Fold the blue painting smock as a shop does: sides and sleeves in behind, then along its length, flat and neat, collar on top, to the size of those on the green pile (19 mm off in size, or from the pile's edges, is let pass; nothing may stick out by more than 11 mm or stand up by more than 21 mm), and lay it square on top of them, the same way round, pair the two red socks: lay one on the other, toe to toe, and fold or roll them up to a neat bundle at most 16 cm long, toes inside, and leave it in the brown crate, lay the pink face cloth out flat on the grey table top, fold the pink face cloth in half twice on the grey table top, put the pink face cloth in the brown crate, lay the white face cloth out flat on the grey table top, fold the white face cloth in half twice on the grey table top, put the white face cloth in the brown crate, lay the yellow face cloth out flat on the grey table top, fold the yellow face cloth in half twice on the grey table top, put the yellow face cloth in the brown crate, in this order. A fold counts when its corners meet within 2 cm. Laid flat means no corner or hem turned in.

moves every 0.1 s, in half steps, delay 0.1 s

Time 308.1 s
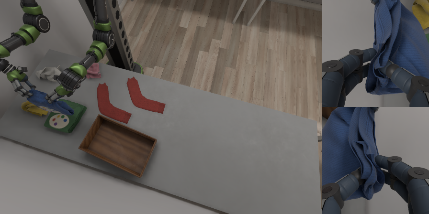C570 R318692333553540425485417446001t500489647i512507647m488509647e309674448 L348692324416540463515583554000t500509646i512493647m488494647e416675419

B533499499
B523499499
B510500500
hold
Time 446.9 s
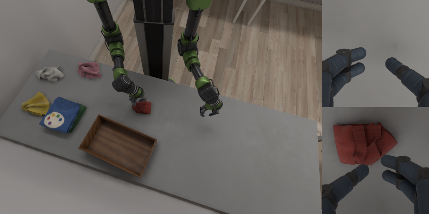C570 R463733343491600502401491507016t500483645i512516646m488516646e428683427 L573726317495598483599503488026t500522646i512479647m488479647e539683412

R549526488501514527500
R548524490501514527500
R546524492501512527500
R532526493503508521500
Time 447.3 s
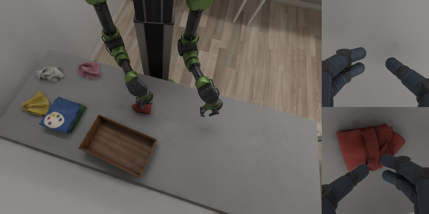C570 R471737341474596505405473516016t500483645i512516646m488516646e429684418 L573726317495598483599503488026t500522646i512479647m488479647e539683412

R514530498502504514500
R502532502502502511500
R499532504501500508500
R500532502501500508500
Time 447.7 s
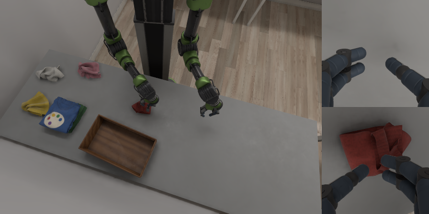C570 R475743340463593507409462519016t500483645i512516646m488516646e433683412 L573726317495598483599503488026t500522646i512479647m488479647e539683412

R498530502501500506500
R491520503501500504500
R487508504
R483502505
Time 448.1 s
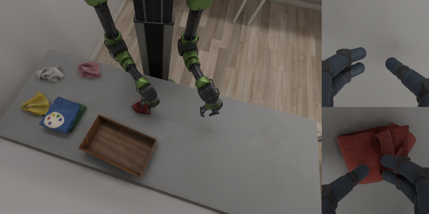C570 R475748340459591508411458518016t500483645i512516646m488516646e434683411 L573726317495598483599503488026t500522646i512479647m488479647e539683412

R481498507
R479498506
R479498506
R481500507
